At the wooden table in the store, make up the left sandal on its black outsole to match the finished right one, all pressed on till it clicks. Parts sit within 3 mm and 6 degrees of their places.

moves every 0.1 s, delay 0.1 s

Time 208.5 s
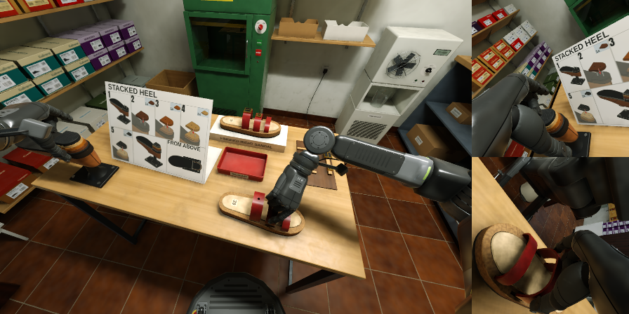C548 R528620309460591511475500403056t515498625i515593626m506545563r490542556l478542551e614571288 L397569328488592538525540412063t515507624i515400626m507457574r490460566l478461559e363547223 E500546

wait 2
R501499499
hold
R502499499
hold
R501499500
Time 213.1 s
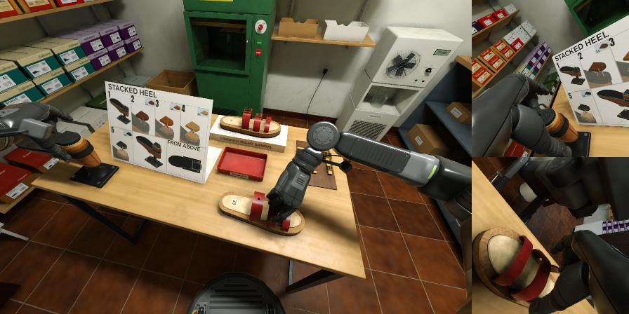C548 R530613310461591512471500404052t515499625i515589623m506543574r490540566l479539559e616569287 L397570328488592538525540412063t515507624i515400626m507457574r490460566l478461559e364547223 E500546

R529469521501523492500t500509492i501488484e518476485
R533477524503527490500t500511485i501489487e518477483
R534487524505529489500t500510484i501490493e517482481
R534494525506530489500t501511489i500497498e516487480
R536498527506530492500t500505495i500496500
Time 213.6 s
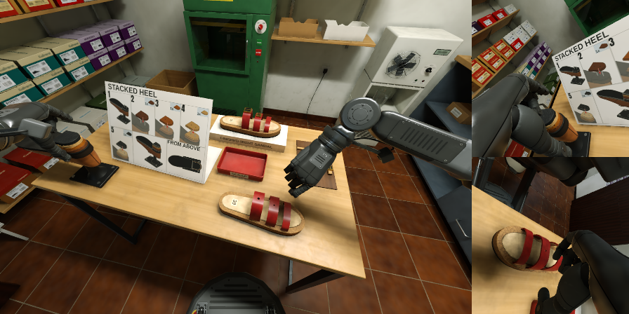C548 R546604322486594530433513427027t516516608i517573608m506543574r490541566l479539560e624559279 L397569328488592538525540412063t515507624i515400626m507457574r490460566l478461559e363547223 E500546

R540502530506530495500t500503498i500498500
R543506532505530500500t500504499
R545509533502529505500t500501500
R546512535497528508500t501505499i501495498m500500498r500500498l500501498
R547515535492528509500t501502500i500499500m500501500r499500500l500501500
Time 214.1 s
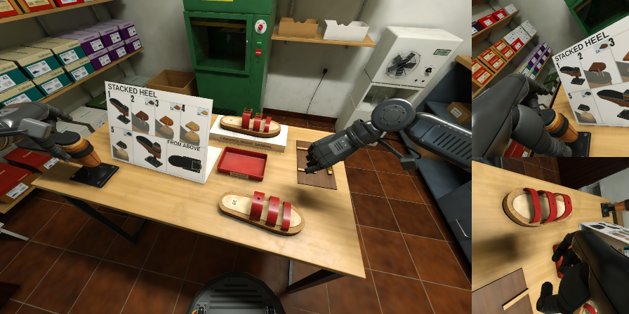C548 R567607338502593535406514469021t516521606i517570607m506543574r490541566l479539559e630559269 L397569328488592539525540412063t515507624i515400626m507457574r490460566l478461559e363547223 E500546

R545518536489528508500t500502500i500497499m500500499e498504503
R543522535487528506500t500500501i499503501m500500501r500500501l500500501e494504511
R538527531488525502500
R532535526491522500500
R522536518495516498500
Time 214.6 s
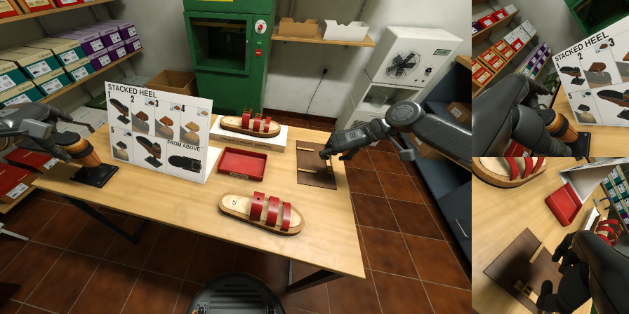C548 R587619354505599515401504512020t517523607i517571608m506543574r490541566l479539559e627562273 L397570328488592538525540412063t515507624i515400626m507457574r490460566l478461559e363547223 E500546

R511532509498508499500
R502521502500502499500
hold
hold
hold
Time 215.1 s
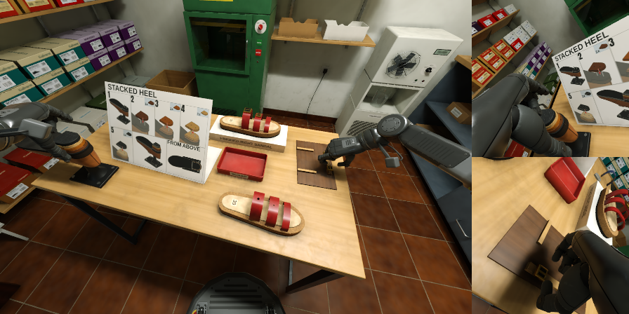C548 R590629356508599513402505519020t517523607i517571608m506543574r490541566l479539559e625566275 L397569328488592538525540412063t515507624i515400626m507457574r490460566l478461559e363547223 E500546

R500500500
R500501500
R500506500
R500511500500500501500
R500514500
R500513500
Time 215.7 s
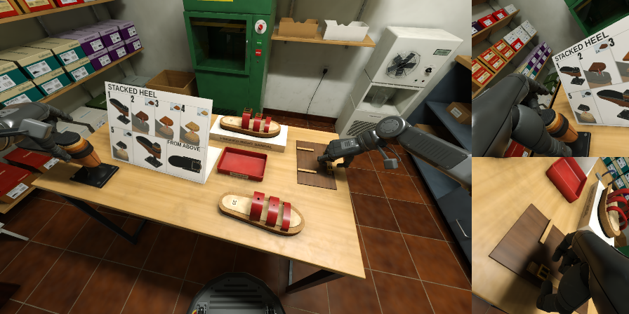C548 R590632356507599513402505519020t517523607i517571608m506543574r490541566l479539559e625567275 L397570328488592538525540412063t515507624i515400626m507457574r490460566l478461559e363547223 E500546

R500508500
hold
hold
hold
Rt501506500i501495500
Rt501511500i501489500
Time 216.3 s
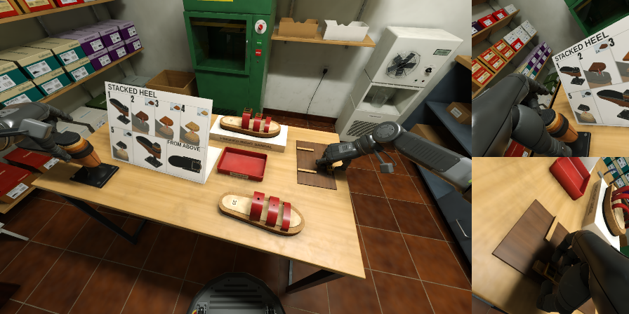C548 R590635356507599513402504519018t517524607i517570608m506543574r490541566l479539559e625568275 L397569328488592538525540412063t515507624i515400626m507457574r490460566l478461559e363547223 E500546

Rt501511500i502488500
Rt500508500i500495500
R500499500t500496499i500499499
Rt500496498i501497498m500500499r500500499l500500499
Rt500499497i501494497m500500497r500500497l500500497
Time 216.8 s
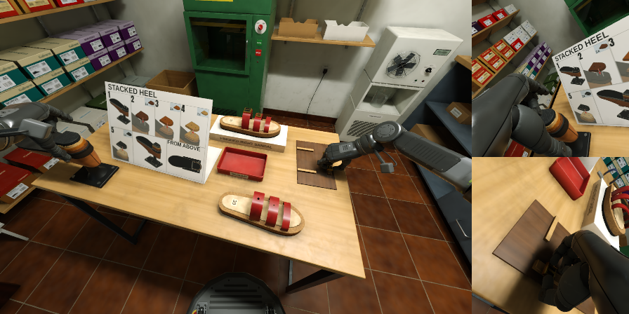C548 R590635356507599513402504519010t517528606i518562608m506543574r490541566l479539559e625568275 L397569328488592538525540412063t515507624i515400626m507457574r490460566l478461559e363547223 E500546

Rt500504498i501493497l501500497
Rm500500497r500500497
Ri501494498m500500497r500500497l501501498
R500499500t500504498m500500497l500500498
R500497500i501493497m500500497r500500497l500500498
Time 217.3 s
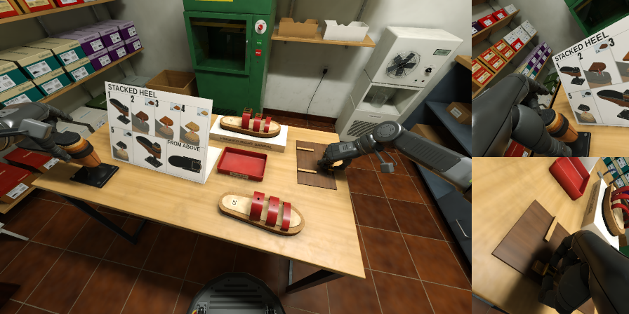C548 R590634356507599513402504519008t517529607i518561608m506543569r490540561l479540555e625568276 L397569328488592538525540412063t515507624i515400626m507457574r490460566l478461559e363547223 E500546

R500493500t500504497m500500497r500500497l500500498
R500490500
R500488500m500500497r500501497l500501498
R500489500
R500491500
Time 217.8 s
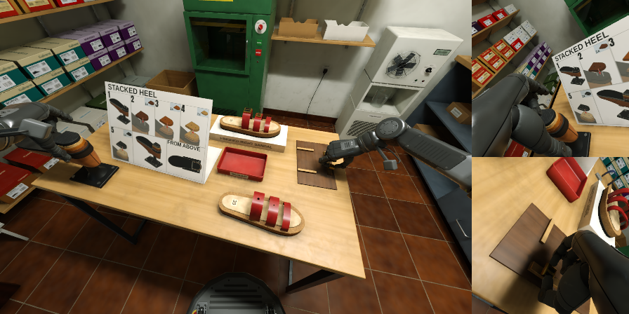C548 R590630356507599513402504519008t518530607i518561608m506544564r490541557l479541552e625567275 L397569328488592538525540412063t515507624i515400626m507457574r490460566l478461559e363547223 E500546

R500495500m500501498r499501499l500501499
hold
hold
R496489497500497499500m500501500r500501499e502491499
R490479492500493499500
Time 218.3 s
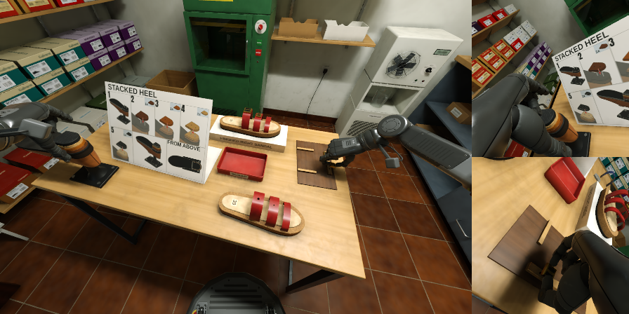C548 R590628356507599513402505518009t518530607i518561608m506545563r490542556l478542551e625565275 L397569328488592538525540412063t515507624i515400626m507457574r490460566l478461559e363547223 E500546

R478471484501485499500
R467470475501478498500
R459472470501472497500
R456475468501470497500
R454479467501468497500
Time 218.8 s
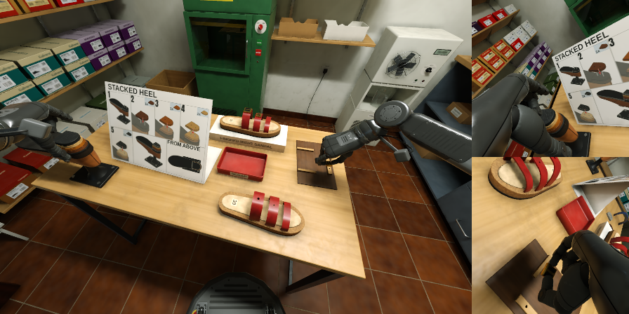C548 R574615344506598517402509481009t518530607i518561608m506545563r490543556l478542551e626561275 L397569328488592538525540412063t515507624i515400626m507457574r490460566l478461559e363547223 E500546

R453481466501467497500
R453484465500467497500e489494518
R452487465500467497500
R452489465500467497500
R453492465501467497500
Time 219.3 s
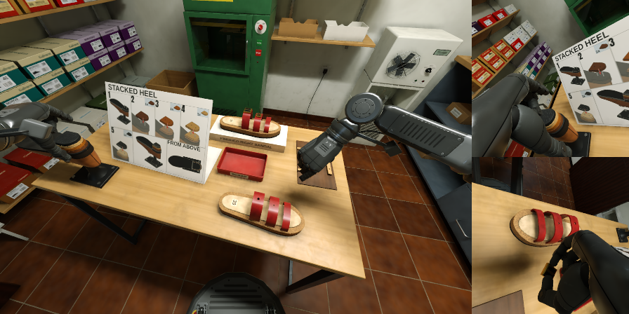C548 R551607327500598521428515432009t518530607i518561608m506545563r490543556l478542551e621559284 L397570328488592538525540412063t515507624i515400626m507457574r490460566l478461559e363547223 E500546

R454495466501467497500
R455499466501468497500e469499532
R458510468501470497500
R464520473501475498500
R478525483500485499500
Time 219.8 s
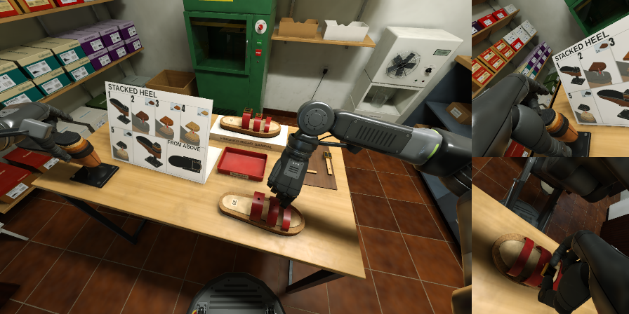C548 R529610310494597522473520406009t518530607i518561608m506545563r490543556l478542551e606561298 L397570328488592538525540412063t515507624i515400626m507457574r490460566l478461559e364547223 E500546

R492523493
R501515499
hold
R501500500500500500500
Rt498504497
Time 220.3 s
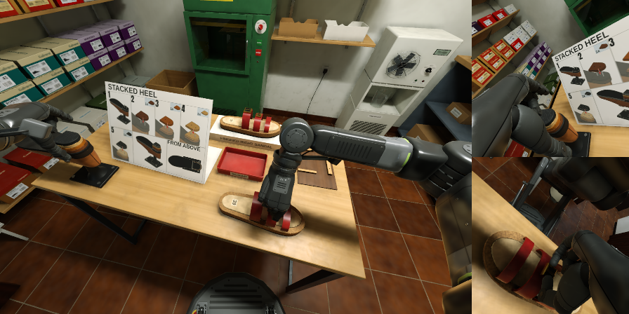C548 R527616309493597522478520405009t518530607i518561608m506545563r490543556l478542551e604564299 L397569328488592539525540412063t515507624i515400626m507457574r490460566l478461559e364547223 E500546

hold
R502501501
R503502502500499500500
R503503501
R502503501
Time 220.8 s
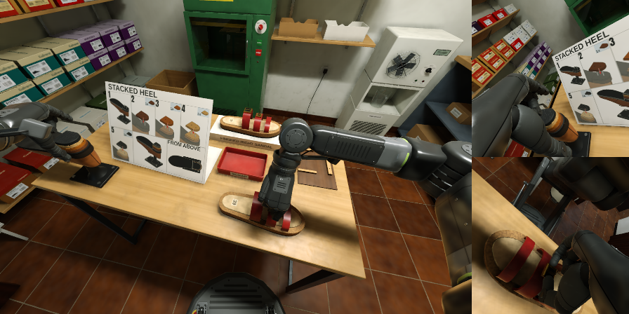C548 R527617309494597521479520404009t517530607i518562608m506545563r490543556l478542551e604565299 L397570328488592538525540412063t515507624i515400626m507457574r490460566l478461559e364547223 E500546

R501504500
R501504500
R501504500
R501503500
R501499500
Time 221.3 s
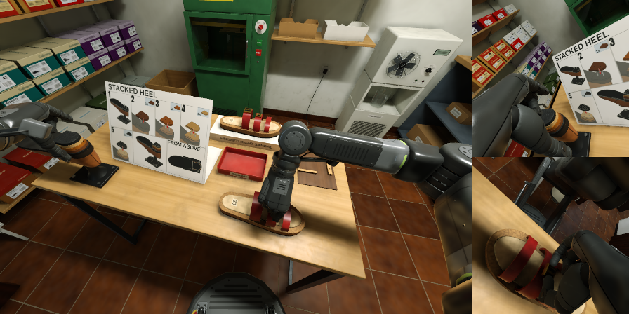C548 R527619309494597521479520404009t517530607i518562608m506545563r490543556l478542551e604566299 L397570328488592538525540412063t515507624i515400626m507457574r490460566l478461559e364547223 E500546

hold
hold
hold
hold
hold
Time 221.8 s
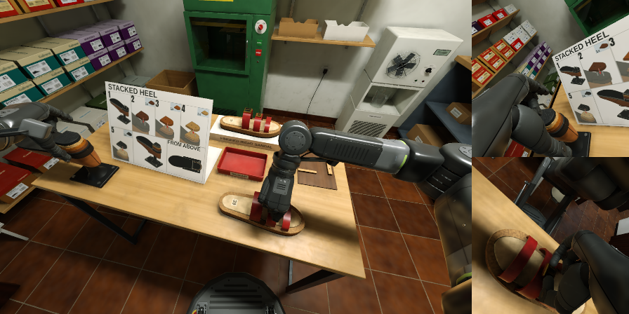C548 R527619309494597521479520404008t517530607i518561608m506545563r490543556l478542551e604566299 L397570328488592538525540412063t515507624i515400626m507457574r490460566l478461559e364547223 E500546

hold
R501500500500503501500
R501500500499507502500
R501500499499507502500
R501502499
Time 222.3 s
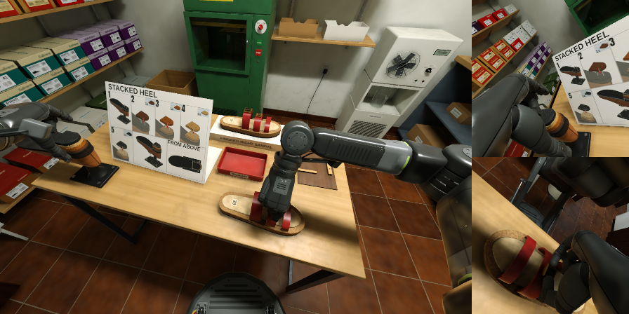C548 R527619309493598521472519406009t517530607i518561608m506545563r490543556l478542551e605566297 L397570328488592538525540412063t515507624i515400626m507457574r490460566l478461559e364547223 E500546

hold
R501502500
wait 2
Rt500502498i501495498
Rt500501500i500499500
Rt500499500i500501500
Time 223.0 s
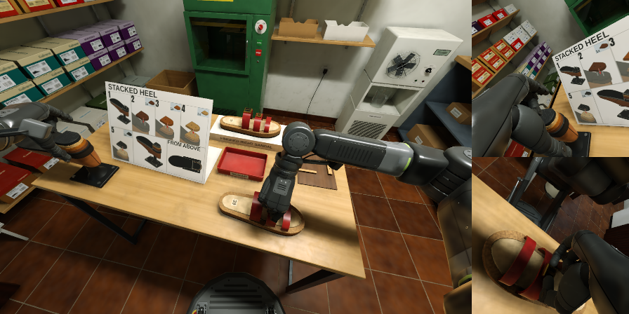C548 R527619309493598521472518406009t517530607i518562608m506545563r490543556l478542551e606566297 L397570328488592538525540412063t515507624i515400626m507457574r490460566l478461559e364547223 E500546

Rt500498500i500502500
Rt500497500i500503500
Rt500497500i500504500
Rt500497500i499505501
Ri499505501
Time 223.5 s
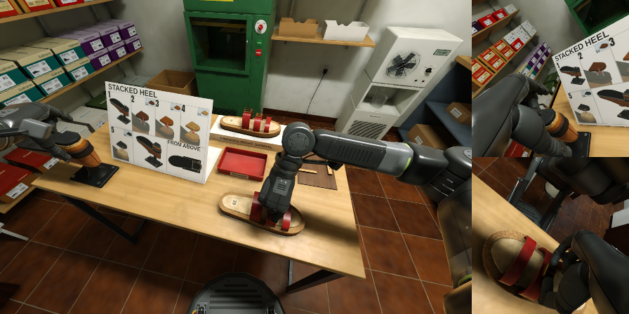C548 R527619309493598521472518406013t516527607i518564607m506545563r490543556l478542551e606566297 L397570328488592538525540412063t515507624i515400626m507457574r490460566l478461559e364547223 E500546

Ri499504501
Ri499504501
R501498500
R501491500
R501486501
